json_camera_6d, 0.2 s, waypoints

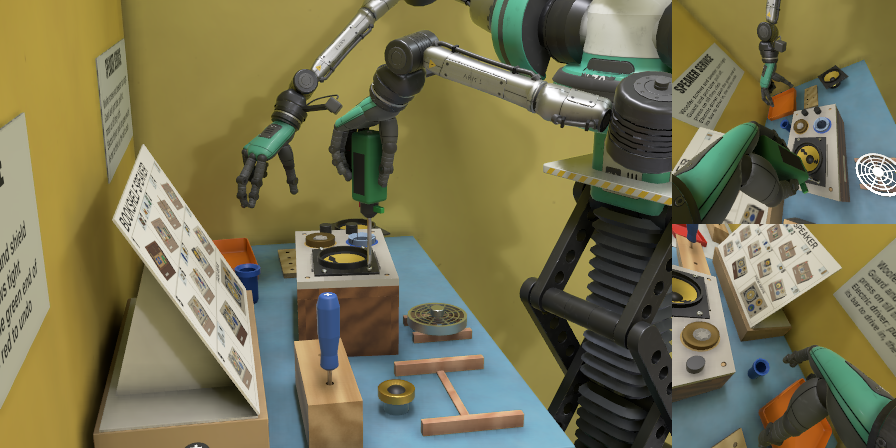R -123 -56 1550, 1 95 30, -69 22 -69, 96, tips 15 -12 123, 23 104 125, 7 107 126, -10 40 66, -22 39 59. L 55 -76 1256, 1 95 31, 61 24 -75, 36, tips 15 -21 124, 21 -72 126, 4 -72 125, -12 -70 121, -28 -66 109. Base. Camera 593, -2 -95 -30
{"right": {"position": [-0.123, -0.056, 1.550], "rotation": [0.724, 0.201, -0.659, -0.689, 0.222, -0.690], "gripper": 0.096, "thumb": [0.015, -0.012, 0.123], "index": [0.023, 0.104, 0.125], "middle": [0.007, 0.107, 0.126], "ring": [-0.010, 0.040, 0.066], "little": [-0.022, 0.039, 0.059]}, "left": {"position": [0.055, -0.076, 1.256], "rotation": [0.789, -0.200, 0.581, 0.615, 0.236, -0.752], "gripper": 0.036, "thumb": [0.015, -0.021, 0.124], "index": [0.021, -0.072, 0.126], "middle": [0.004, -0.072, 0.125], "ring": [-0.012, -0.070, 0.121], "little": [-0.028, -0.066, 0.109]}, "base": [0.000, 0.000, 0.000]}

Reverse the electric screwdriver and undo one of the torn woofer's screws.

{"right": {"position": [-0.125, -0.055, 1.550], "rotation": [0.724, 0.201, -0.659, -0.689, 0.223, -0.689], "gripper": 0.096, "thumb": [0.015, -0.012, 0.123], "index": [0.024, 0.106, 0.124], "middle": [0.007, 0.107, 0.126], "ring": [-0.010, 0.040, 0.066], "little": [-0.022, 0.039, 0.059]}, "left": {"position": [0.055, -0.069, 1.257], "rotation": [0.787, -0.205, 0.581, 0.616, 0.231, -0.753], "gripper": 0.021, "thumb": [0.017, -0.058, 0.111], "index": [0.020, -0.048, 0.119], "middle": [0.004, -0.057, 0.121], "ring": [-0.012, -0.066, 0.120], "little": [-0.028, -0.066, 0.109]}, "base": [0.000, 0.000, 0.000]}
